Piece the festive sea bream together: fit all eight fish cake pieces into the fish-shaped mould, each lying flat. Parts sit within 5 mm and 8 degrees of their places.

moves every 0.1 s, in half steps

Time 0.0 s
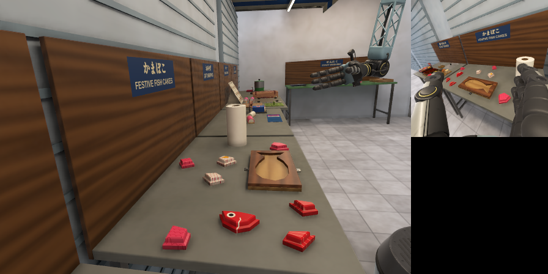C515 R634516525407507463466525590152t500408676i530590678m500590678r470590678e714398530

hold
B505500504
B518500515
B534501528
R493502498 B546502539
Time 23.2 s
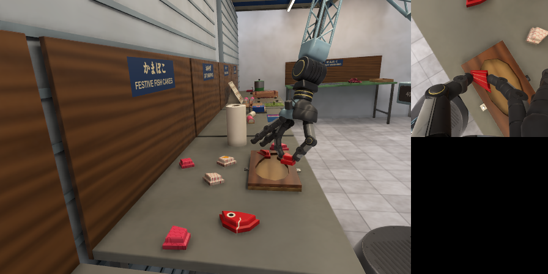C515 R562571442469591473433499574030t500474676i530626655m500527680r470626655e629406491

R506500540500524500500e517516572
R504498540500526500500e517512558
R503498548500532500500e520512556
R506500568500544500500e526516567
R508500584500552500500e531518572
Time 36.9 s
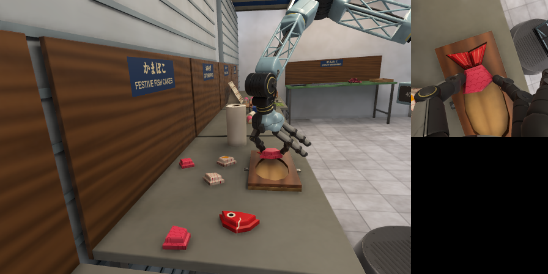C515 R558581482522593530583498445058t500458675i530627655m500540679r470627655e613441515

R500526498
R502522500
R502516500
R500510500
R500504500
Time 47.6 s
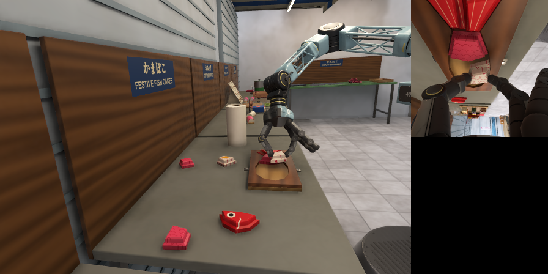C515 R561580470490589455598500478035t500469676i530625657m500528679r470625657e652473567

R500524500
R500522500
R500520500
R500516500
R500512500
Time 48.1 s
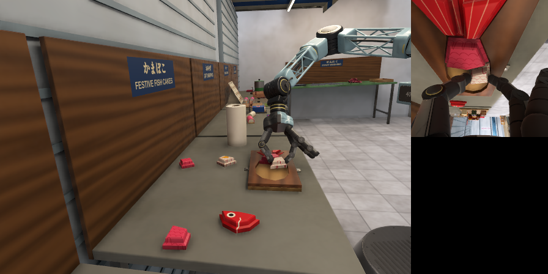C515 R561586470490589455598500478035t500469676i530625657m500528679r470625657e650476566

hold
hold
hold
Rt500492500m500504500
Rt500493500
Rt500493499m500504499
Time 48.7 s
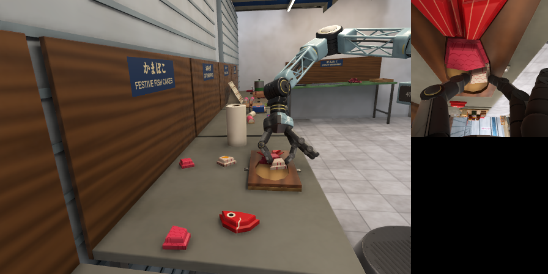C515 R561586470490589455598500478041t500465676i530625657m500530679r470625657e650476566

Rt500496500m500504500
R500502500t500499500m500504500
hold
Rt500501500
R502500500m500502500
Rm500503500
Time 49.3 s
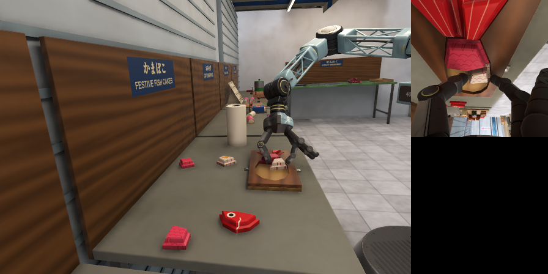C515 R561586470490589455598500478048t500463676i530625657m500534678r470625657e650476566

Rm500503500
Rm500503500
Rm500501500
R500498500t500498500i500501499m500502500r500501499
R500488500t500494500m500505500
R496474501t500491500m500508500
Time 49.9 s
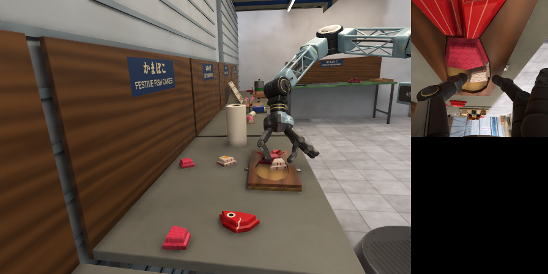C515 R561584470490589455598500478056t500460676i530624658m500539678r470624657e650475567

R484454504502498502500t500492500m500507500r500501499e504486499
R467442509507494505500e497474492
R442450515516486516500e476460477
R420466518526476526500e458450462
R408482520533468530500e447456455
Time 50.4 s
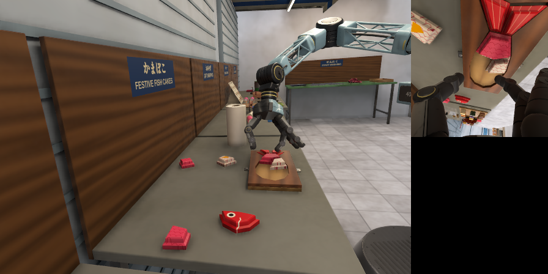C515 R547573474483592466599515492068t500454675i530624658m500545678r470624658e646467562

R408490522537466529500e442462450
R406496522538466527500e442466448
R406498522540466524500e442472446
R402500522540464522500e439478442
R401500525541462520500e439484440
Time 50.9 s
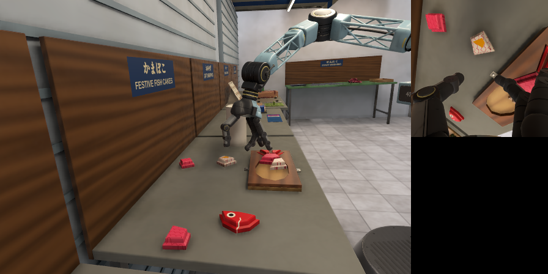C515 R521572480470595490589532533068t500454675i530624658m500545678r470624658e631460549

R401502525541462516500e439494440
R399502525542462514500e438498436
R397502525542462512500e438504434
R397502525544460508500e438514434
R395506528543460504500
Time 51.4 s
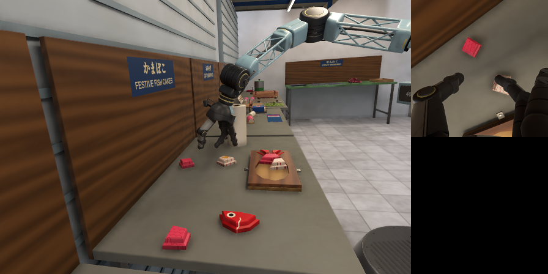C515 R494572487461591512566518573068t500454675i530624658m500545678r470624658e615462533

R397512527540462500500
R408520524532470499500
R422522520524478500500
R442530517514488500500
R461532512506496501500
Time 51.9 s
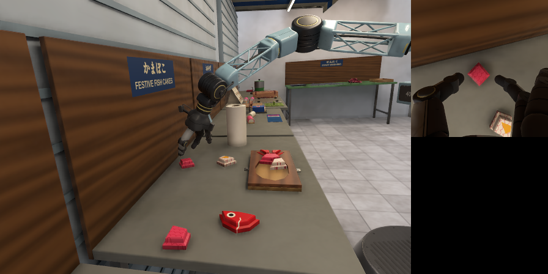C515 R473578493459588523549500587068t500453675i530624658m500545678r470624658e601472518

R481528507
R493520505
R498510500
hold
hold
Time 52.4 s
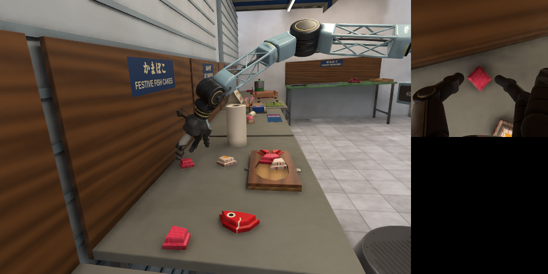C515 R471581494458588524549500587068t500454675i530624658m500545678r470624658e600476516

hold
R500510500
R500520500
R500532500
R502536500
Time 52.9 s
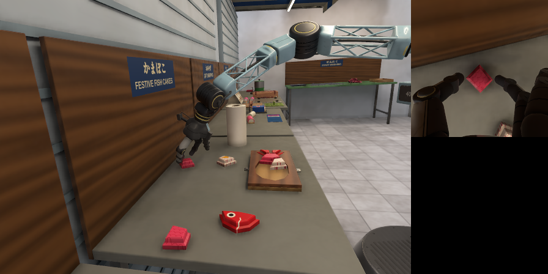C515 R471586494458588524549500587068t500454675i530624658m500545678r470624658e599478516

R502530500
R500516500
R500504500
hold
hold
Rt500508500i500503498m500494500r500503498
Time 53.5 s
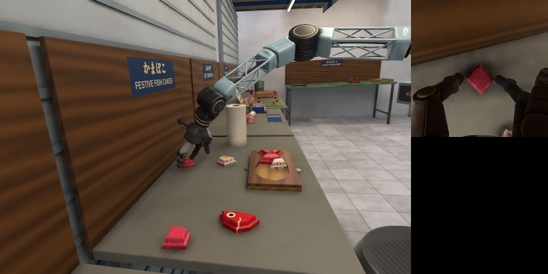C515 R472589494458588524549500587068t500454675i530624658m500545678r470624658e598481515

hold
Ri500502498r500502498
Rm500495500
Rm500495500
Rm500495500
Rt500502501m500494500
Rt500503501
Rt500505501m500493499
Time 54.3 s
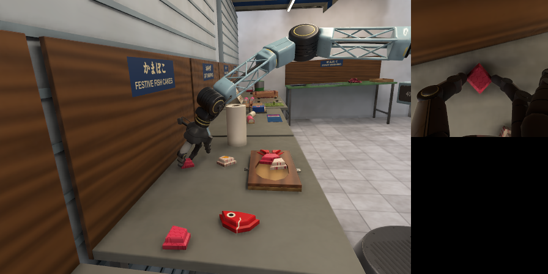C515 R472589494458588524549500587053t500461677i530626655m500537679r470626655e598480515

Rm500492499
Rt500506499
hold
R500500500
R500490502
R502478500
R506456499
R514440496500498500500
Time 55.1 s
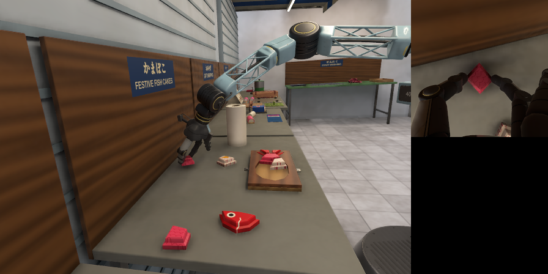C515 R472584493458588524549500587051t500462677i530626655m500536679r470626655e599477516

R519446495500494500500
R521464495500492500500e522470523
R514484496e513490516
R506494497
hold
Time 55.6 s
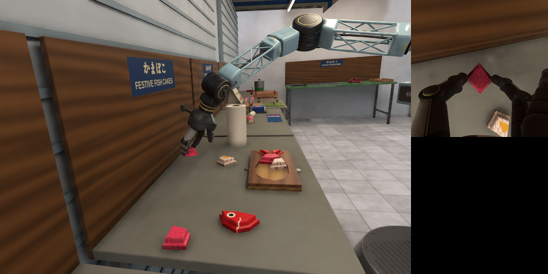C515 R476576492457587522546500589051t500462677i530626655m500536679r470626655e603471520

hold
R512492498500496500500
R527484492500490500500
R555476486500480500500
R578476478500470500500
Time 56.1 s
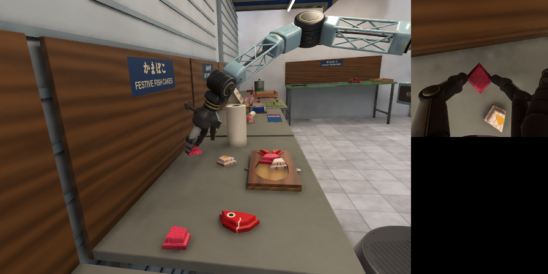C515 R482574491455587519539500592051t500462677i530626655m500536679r470626655e607465524

R596482476500466500500
R603490473498464498500
R605496470498462498500e563464557
R605498472500462498500e562470554
R605500472500462498500e562472548
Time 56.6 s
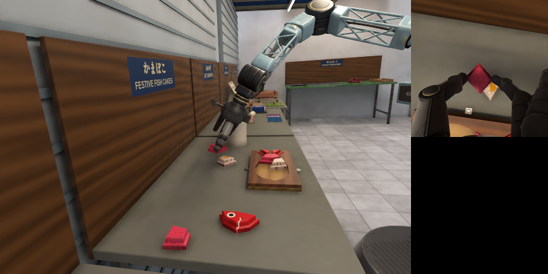C515 R508571483451587504507499600051t500462677i530626655m500536679r470626655e623453538

R605500471500462498500e561472544
R603502471498464498500
R599504473498466498500
R590506477500468498500
R580508478500472498500e538488523
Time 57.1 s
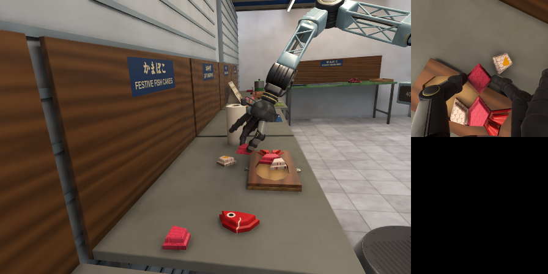C515 R535572476452587489475499597051t500462677i530626655m500536679r470626655e638446547

R566512480500480498500e529500522
R554514484498488498500
R541516488498494498500
R529518492
R517518493
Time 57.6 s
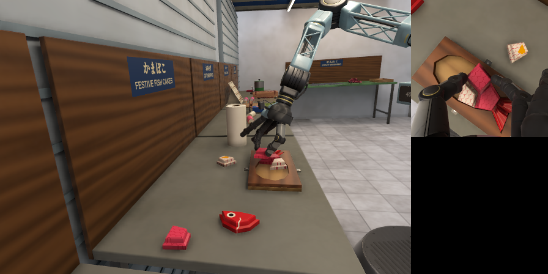C515 R548576472454588484465500594051t500462677i530626655m500536679r470626655e643447552

R506512497
R502506500
hold
hold
hold
R500508498
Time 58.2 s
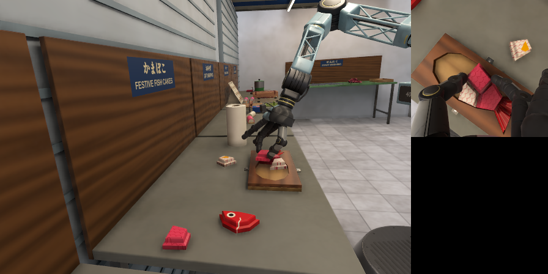C515 R549577471455588483465500594051t500462677i530626655m500536679r470626655e642449552

R502516498
R502522498500500502500
R500522500
R500522500
R500520500e493526505
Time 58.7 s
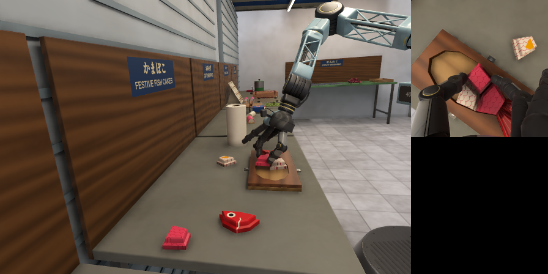C515 R549583471454587483465500594051t500462677i530626655m500536679r470626655e641454554

R502516500e495522505
R500512500e497516505
Re498508500
hold
hold
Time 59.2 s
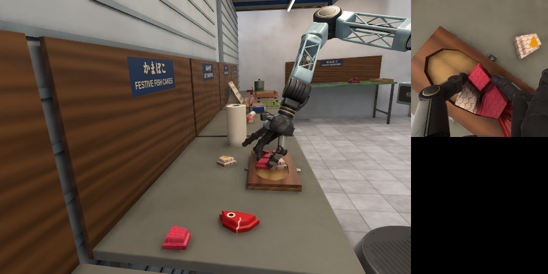C515 R549586471454587484465499594051t500462677i530626655m500536679r470626655e640458555

hold
Rt500492500m500505500
Rt500490500m500506500
Rt500490500m500506500
R500500500t500495500
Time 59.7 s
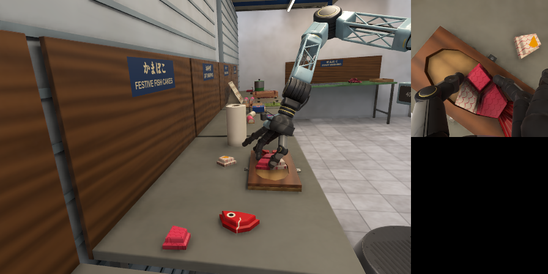C515 R549586471454587484465499594065t500453677i530626655m500542679r470626655e640458555

Rt500500499
Rt500502499m500500499
Rt500503499m500500499
hold
Rt500501500
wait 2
R500490500
R500478500
R493458505502500500500e508456487
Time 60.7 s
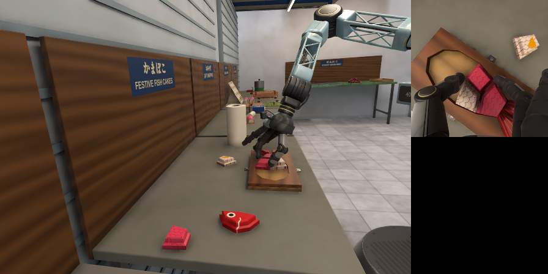C515 R549583471454587484466500594064t500455676i530626655m500542678r470626655e641455554

R482446513504498499500e506438475
R455450527510496499500e492434461
R429462541514494496500e479448455
R414478551512492496500e475478465
R413490555508490497500e478510489
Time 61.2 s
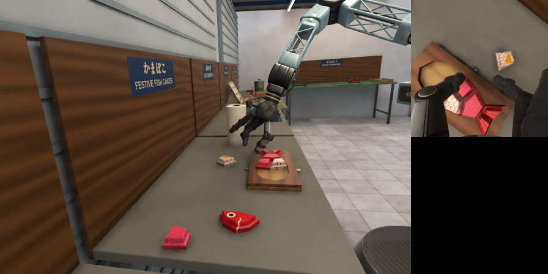C515 R535573479456589489461493592064t500455676i530626655m500542678r470626655e638443546

R415500557500488498500e484546514
R419510552494486499500e491572534
R432518546490488499500e496588539
R445524536490490501500
R463530526492494501500
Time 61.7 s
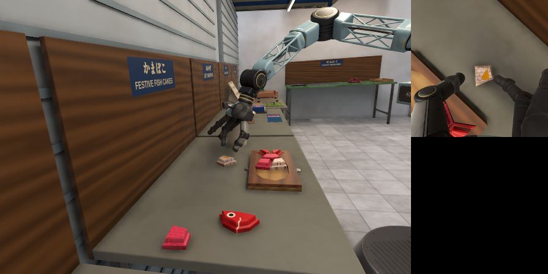C515 R516576492460589479451498587064t500455676i530626655m500542678r470626655e635461553

R476532516
R489526506
R496516501
hold
R502502502
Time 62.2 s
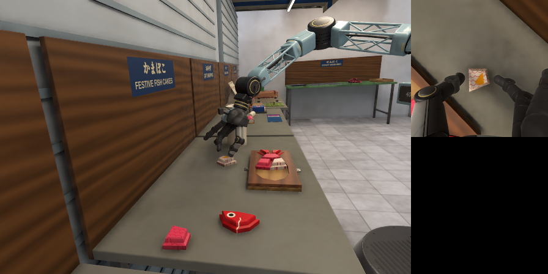C515 R512581494460589477451500587064t500455676i530626655m500542678r470626655e634468554

hold
hold
R500508500t500502500i500498502m500498500r500498501
R500520500m500497500r500498502
R500532500t500506499i500496504m500491499r500495504
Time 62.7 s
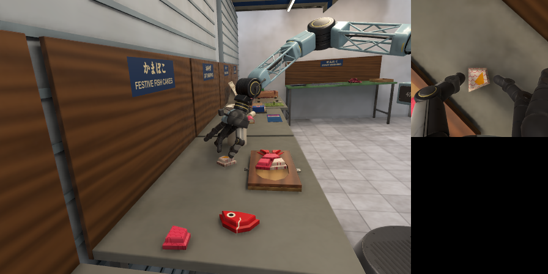C515 R513583494460589478451499587061t500456676i530625656m500541678r470625657e633469554

R502534500t500501500i500499500m500499500r500500501
R502528498t500501500
R500516500
hold
Rr500501499
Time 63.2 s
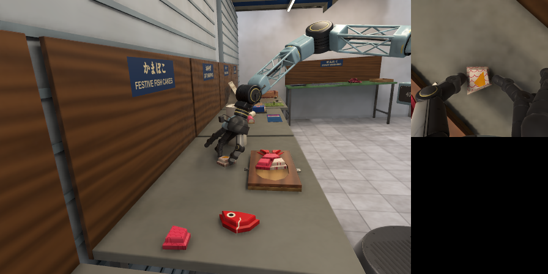C515 R513589494460589478451500587058t500458676i530624657m500539678r470624657e632473554

hold
Ri500500501
Rt500508500i500498502m500495500r500502498
Ri500501500
Rt500508500i500502498
Rm500495500
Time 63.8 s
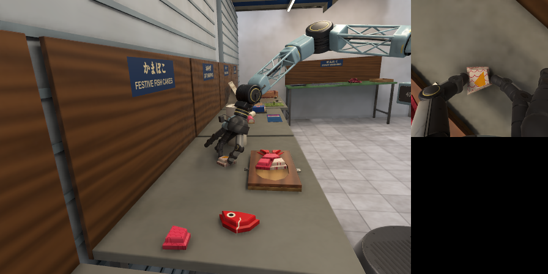C515 R513589494460589478451500587047t500465676i530625656m500535678r470626655e632473554

Rt500504500i500501499m500495500
Rt500503500
Rt500504500m500495500
Rt500504500
Rt500505500m500495500
Rm500494499
Rt500504499m500493499
Rm500492498
hold
R500498500
R502490500
R502478498
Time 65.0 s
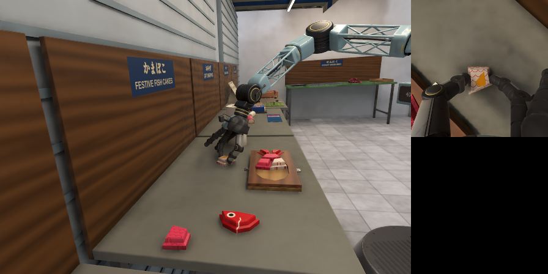C515 R513589494460589478451500587041t500468676i530626655m500532679r470626655e632472554

R505456495
R509440493502496500500
R517446489500492500500
R518462487500490500500
R513484490
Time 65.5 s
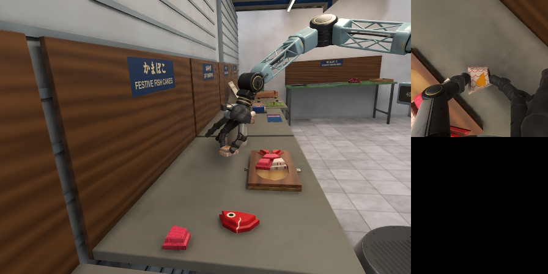C515 R516577492460589476447499585041t500468676i530626655m500532679r470626655e636465555

hold
hold
hold
R509492493500494500500
R521484481500488500500
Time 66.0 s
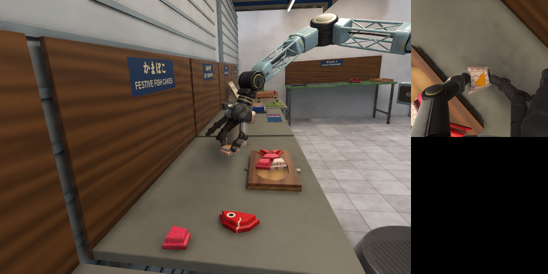C515 R517576491461589475445499583041t500468676i530626655m500532679r470626655e637465555

R545478465498478500500
R563476448498468500500
R576482440500462498500
R579490434500460498500
R581498434498460498500
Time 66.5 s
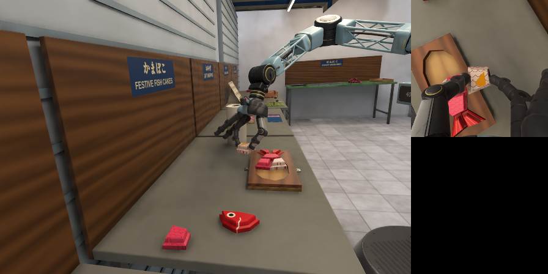C515 R533571477470589466424499565041t500468676i530626655m500532679r470626655e644465560

R580502436498462498500
R574504439500464498500
R567508444500468498500
R556512453498476498500
R547514463498482500500
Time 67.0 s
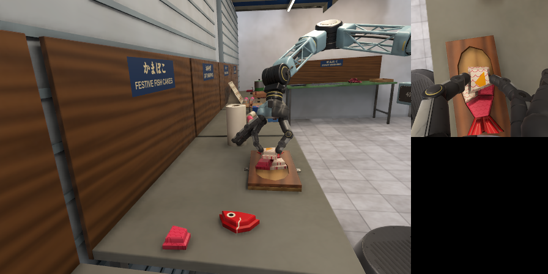C515 R552573462481589458408499539041t500467676i530626655m500532679r470626655e646470563

R536518470500490500500
R527520478500496498500
R516518487
R507512495
R502506498
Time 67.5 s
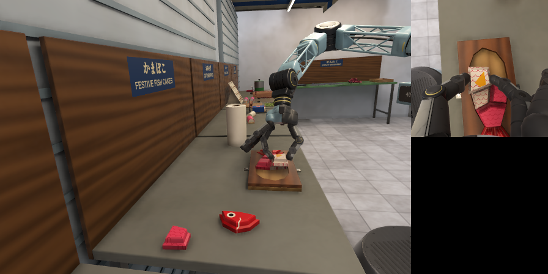C515 R559577457484589457406500535041t500468676i530626655m500532679r470626655e645471562

hold
hold
hold
R500506500500498500500
R500514500
R500522500
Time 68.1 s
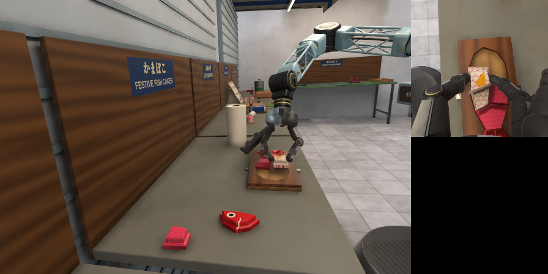C515 R558579457484589457406500534041t500468676i530626655m500532679r470626655e644473562

R500524500
R500522500
R500520500
R500516500500500502500
R500512500
